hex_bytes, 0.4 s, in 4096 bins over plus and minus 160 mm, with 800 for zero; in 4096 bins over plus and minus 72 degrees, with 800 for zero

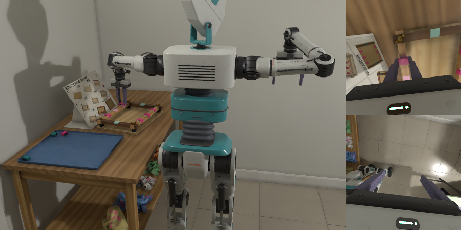R 597 546 1775, 0 100 0, 98 0 -22, 128. L -362 783 2178, 0 100 1, 92 1 -40, 33. Base. Camera 1623, -1 38 93, 100 3 0

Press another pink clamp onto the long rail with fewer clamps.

8008008008008008000008018058FC800800800FF8800800800
